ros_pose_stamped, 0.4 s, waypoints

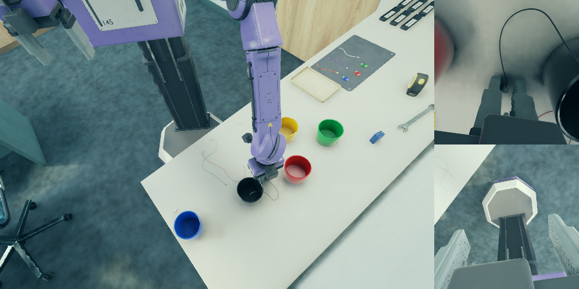R 411 -32 448, 0 0 -100, 0 -100 0, 94. L 547 398 13, -1 0 -100, 37 -93 0, 16. Camera 837 334 735, -50 -11 -86, 1 99 -13
right_pose: {position: {x: 0.4107, y: -0.0319, z: 0.4475}, orientation: {x: 1.000, y: -0.001, z: 0.000, w: 0.000}}
right_gripper: {position: 0.0940}
left_pose: {position: {x: 0.5470, y: 0.3980, z: 0.0130}, orientation: {x: -0.982, y: -0.189, z: 0.003, w: 0.001}}
left_gripper: {position: 0.0158}

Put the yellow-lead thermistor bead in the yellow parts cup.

right_pose: {position: {x: 0.4106, y: -0.0320, z: 0.4476}, orientation: {x: 1.000, y: -0.001, z: 0.000, w: 0.000}}
left_pose: {position: {x: 0.5497, y: 0.3976, z: 0.0551}, orientation: {x: -0.985, y: -0.172, z: 0.003, w: 0.001}}
